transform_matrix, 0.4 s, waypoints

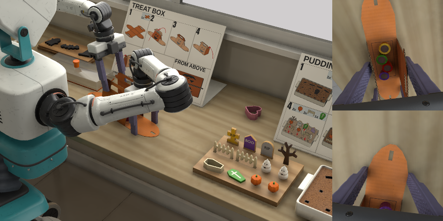R 375 -224 12, 0 0 -100, -100 8 0, 83. L 402 -58 101, -1 -20 -98, 100 -7 0, 69. Base. Camera -741 -1285 1111, 63 54 -56, 65 -76 0
right matrix: -0.081 -0.997 0.003 0.375 -0.997 0.081 -0.001 -0.224 0.001 -0.003 -1.000 0.012; gripper: 0.083
left matrix: 0.065 0.998 -0.009 0.402 0.977 -0.066 -0.203 -0.058 -0.203 0.005 -0.979 0.101; gripper: 0.069
base: 0.000 0.000 0.000

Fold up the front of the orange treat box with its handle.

right matrix: -0.079 -0.997 0.002 0.375 -0.997 0.079 -0.001 -0.224 0.001 -0.002 -1.000 0.012; gripper: 0.080
left matrix: 0.071 0.997 -0.015 0.387 0.977 -0.072 -0.202 -0.057 -0.203 0.000 -0.979 0.101; gripper: 0.039
